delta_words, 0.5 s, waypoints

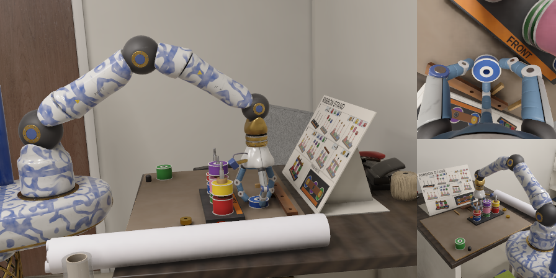R 116 418 1219, 0 100 0, -18 0 98, 52, tips 0 -34 147, 29 17 147, -29 17 147. Base. Camera 449, -1 20 98, 100 5 0

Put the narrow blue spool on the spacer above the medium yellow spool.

R up 14 close 17t500512497i484491494m516491494 B500500500
